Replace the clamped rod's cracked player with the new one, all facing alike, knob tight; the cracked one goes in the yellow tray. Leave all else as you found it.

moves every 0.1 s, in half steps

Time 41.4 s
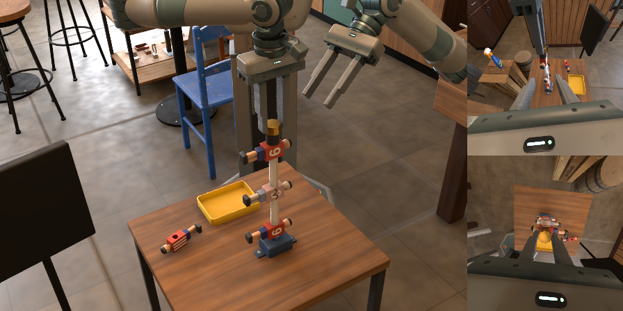C535 R512654489500600499415500447035e439597534 L537651510441564451436500577054e636661572

R497498506501354501500
R496498504501354501500
R496498504501354501500
R496496504500354500500
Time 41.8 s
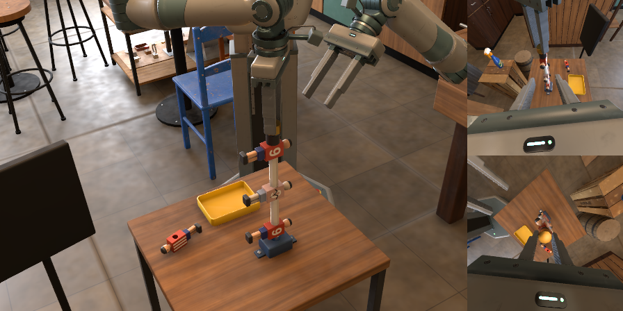C535 R512654489500600500480500402035e440598534 L537651510441564451436500577054e636661572

R496496504500354500500
R496496504500356500500
R496496504500356500500
R496496504500356500500
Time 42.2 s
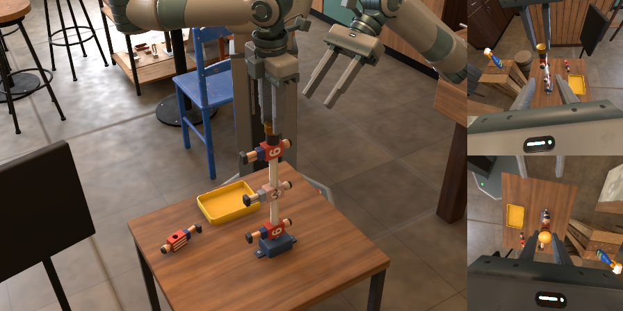C535 R512654489500600500557500418035e440599534 L537651510441564451436500577054e636661572

R496496504500354500500
R496496504500354500500
R496494504499354501500
R497494503499356501500
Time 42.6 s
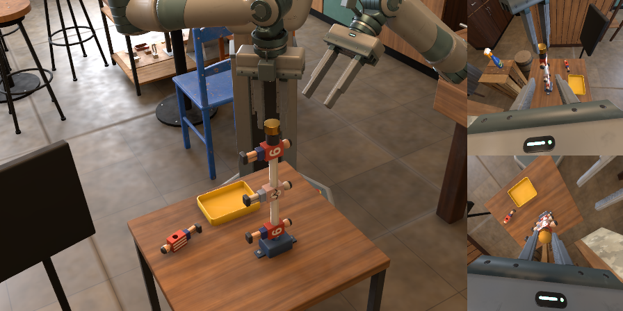C535 R511654489500600500599500485035e439600534 L537651510441564451436500577054e636661572

R497492503499356501500
R497492503501358501500
R497492503501370501500
R497492503500390500500
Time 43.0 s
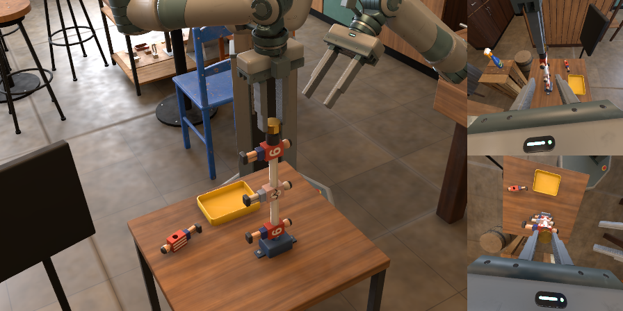C535 R511653489500600500581500558035e440600534 L537651510441564451436500577054e636661572

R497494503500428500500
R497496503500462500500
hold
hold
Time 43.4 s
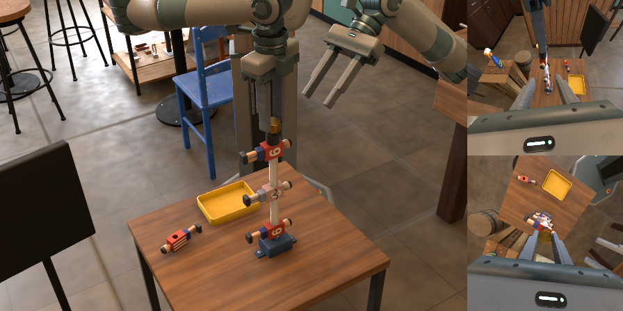C535 R511653489500600500565500576035e440599534 L537651510441564451436500577054e636661572

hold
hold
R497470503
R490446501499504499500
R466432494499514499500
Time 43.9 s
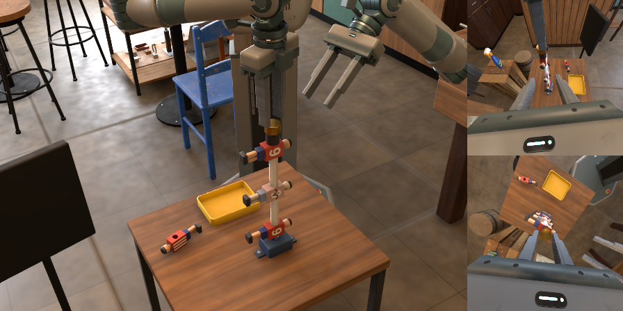C535 R511648489500600500566500575036e440598534 L537651510441564451436500577054e636661572

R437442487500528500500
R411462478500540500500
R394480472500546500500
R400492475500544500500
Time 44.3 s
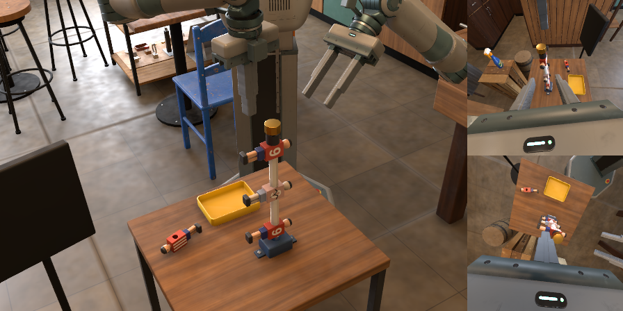C535 R497642485500600500580500559000e433594535 L537651510441564451436500577054e636661572

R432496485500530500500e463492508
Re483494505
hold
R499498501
